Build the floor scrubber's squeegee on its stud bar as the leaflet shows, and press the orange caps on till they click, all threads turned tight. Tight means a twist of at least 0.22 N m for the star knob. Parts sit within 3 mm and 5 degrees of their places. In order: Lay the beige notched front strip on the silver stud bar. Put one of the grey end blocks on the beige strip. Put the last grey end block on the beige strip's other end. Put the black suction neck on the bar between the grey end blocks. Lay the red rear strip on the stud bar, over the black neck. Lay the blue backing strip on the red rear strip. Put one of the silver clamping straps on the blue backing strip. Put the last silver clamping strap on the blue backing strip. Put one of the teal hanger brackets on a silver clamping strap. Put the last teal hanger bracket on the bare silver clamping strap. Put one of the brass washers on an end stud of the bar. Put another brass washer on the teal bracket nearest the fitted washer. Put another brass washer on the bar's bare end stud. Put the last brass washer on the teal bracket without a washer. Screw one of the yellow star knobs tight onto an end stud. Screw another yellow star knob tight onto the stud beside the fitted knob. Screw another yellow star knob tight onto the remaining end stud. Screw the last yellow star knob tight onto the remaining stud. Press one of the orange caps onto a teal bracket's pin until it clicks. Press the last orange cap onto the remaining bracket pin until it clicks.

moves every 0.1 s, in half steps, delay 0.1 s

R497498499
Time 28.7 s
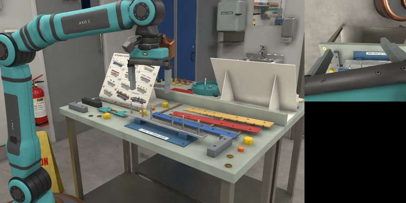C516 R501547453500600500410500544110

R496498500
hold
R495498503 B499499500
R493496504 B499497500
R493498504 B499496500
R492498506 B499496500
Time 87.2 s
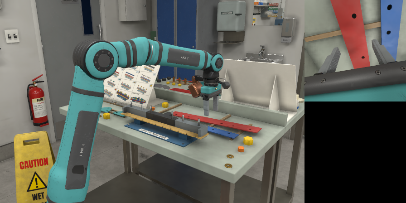C516 R568599547503600497436500423074

hold
R497504500
hold
hold
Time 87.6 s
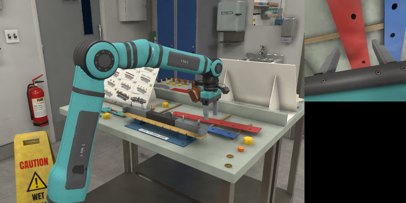C516 R568605546503600497436500423074

R499510498
R499522498
R499526498
R499518498
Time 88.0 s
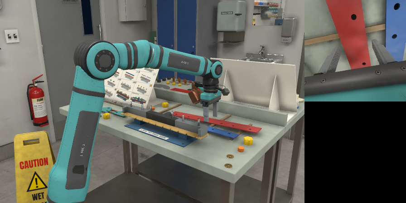C516 R569608546503600497436500423074

hold
hold
R497500500
R497498500500500500460
R497498500500500500460
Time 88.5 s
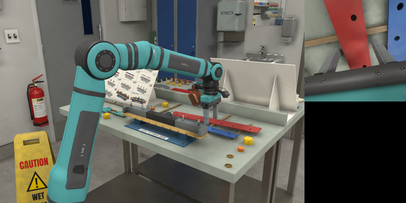C516 R569609546503600497436500423074

R497496500500500500460
R499498498500500500460
R499496498500500500490
R499496498500500500490
R497496500500500500490
hold
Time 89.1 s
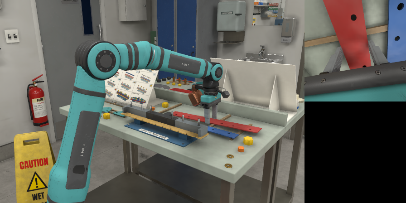C516 R569610546503600497436500423057

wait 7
R496472498
R496446498502502499500
R490406498502506499500
R486380496502516499500
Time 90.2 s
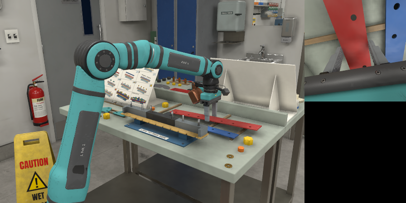C516 R568605546503600498436500423057

R475368492500532500500
R465376488502548499500
R456406484501560499500
R452440481503568500500
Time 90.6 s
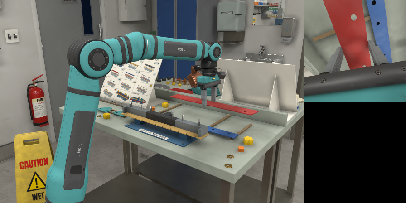C516 R565585545503600498423501437057

R450470480503570500500
R450488482503572499500
R449492483503572499500
R449496482503572499500
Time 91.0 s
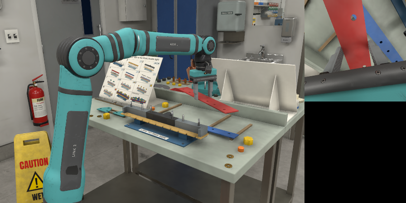C516 R557580542503600498404502472057

R449496482502570499500
R450496480502570500500
R450496481502570500500
R450496480502572500500
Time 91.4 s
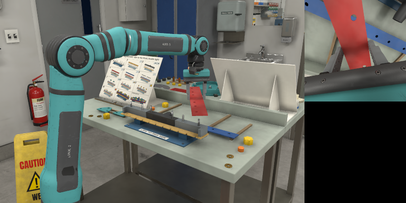C516 R549580539502600498401503513057

R450498481502572500500
R451496481502572499500
R451496481502572499500
R451496481502572499500
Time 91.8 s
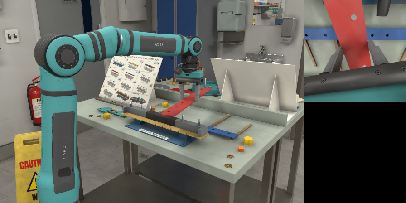C516 R541580536502600499414502552057

R449496482502572499500
R449496480502572499500
R449496481501572501500
R449496481502572501500
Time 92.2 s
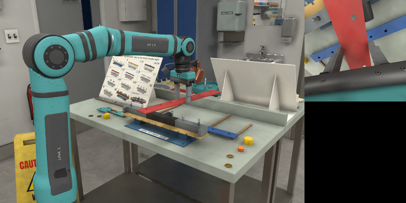C516 R535580534502600499439502579057

R451496481502572501500
R452498481500572500500
R452496480500572500500
R449498481500572500500
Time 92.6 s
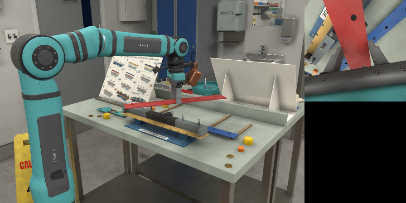C516 R527580531501600499476501597057

R450496481502570500500
R449496480502570500500
R451498481500572500500
R452500482500572500500
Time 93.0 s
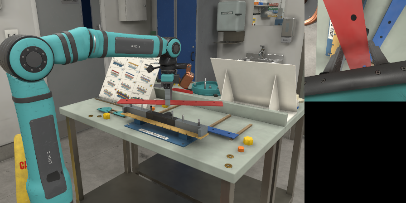C516 R518580527500600500521500598057

R453504482500568500500
R458506482501560502500
R466514486501546502500
R478518491501532502500
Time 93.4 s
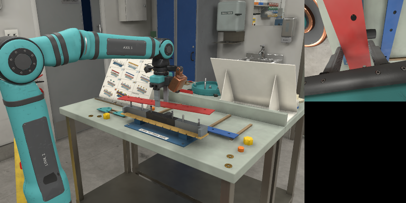C516 R511581525500600500556500583057

R486516495500518500500
hold
hold
hold
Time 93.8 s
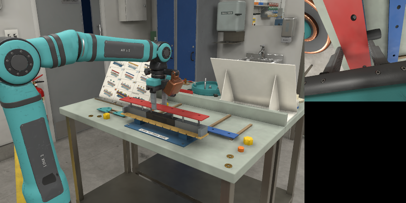C516 R509584524500600500565500576057

hold
hold
hold
R502498499
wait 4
R497502500500502500500
R497508500
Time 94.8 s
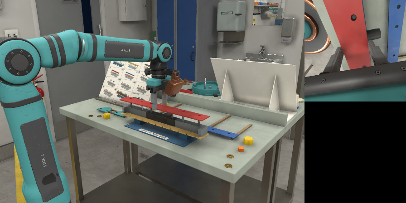C516 R509584524500600500565500576057

R497514500
R499520498
R497528497
R497536497
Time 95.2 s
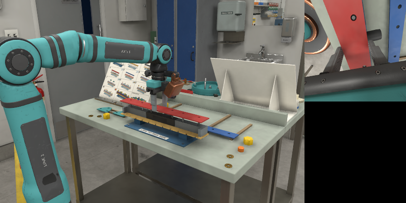C516 R509586524500600500566500575057

R499536498
R499528498
R499518498
hold
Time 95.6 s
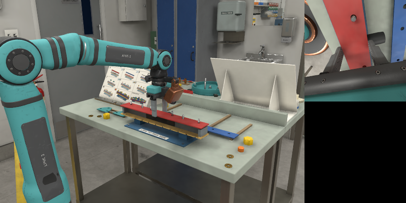C516 R509592524500600500566501575057

hold
hold
R499500498500500500510
hold
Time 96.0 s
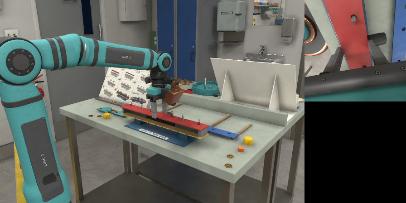C516 R509593524500600500566500575057

hold
hold
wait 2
R500478500
R507460502500500500493
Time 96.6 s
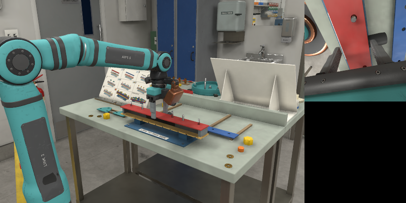C516 R509593524500600500566500575067

R537446515
R573450529
R612468546
R631488553
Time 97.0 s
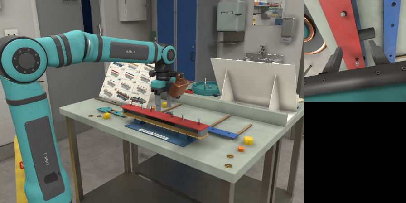C516 R513586526500600500566500575060

R635518555
R626546550
R597578538
R564596524
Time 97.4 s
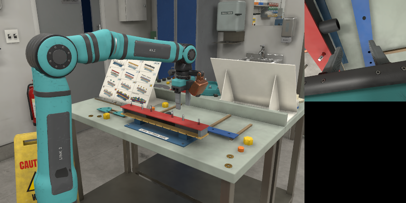C516 R537589536499600500566501575060

R530590511
R510570505
R500540500
hold
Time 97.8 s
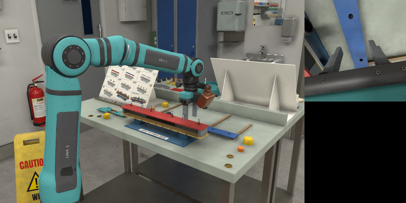C516 R543603538499600500566501575060

hold
hold
hold
R497512500
R497524500
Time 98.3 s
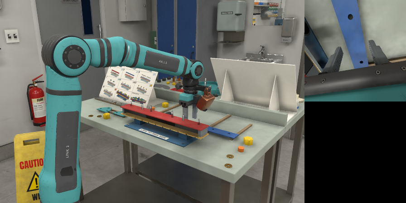C516 R543605538500600500566500575060

R499528498
R500520500
hold
R497502500
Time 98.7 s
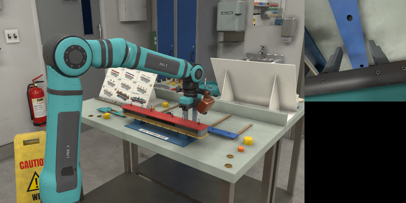C516 R543609538500600500566500575060

hold
R496498498500500500460
R497498500500500500460
R499498498500500500460
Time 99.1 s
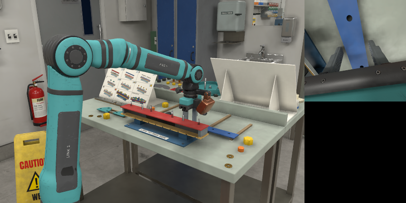C516 R543609538500600500566500575048

R499498498500500500490
R499498498500500500490
R497498500500500500490
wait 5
R496474498
R495448497
R490408495
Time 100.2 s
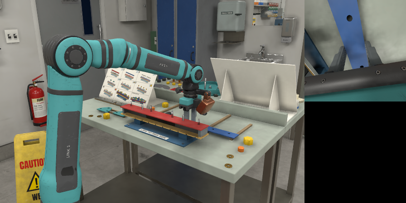C516 R543609538500600500566500575043

R479380491
R457368484
R432374474
R401406462
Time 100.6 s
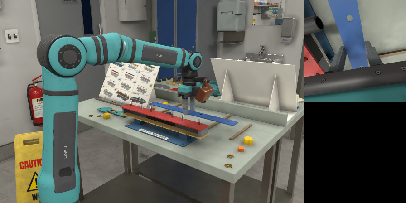C516 R542595537500600500566500575043

R376442452
R367478448
R374498450
R406514462
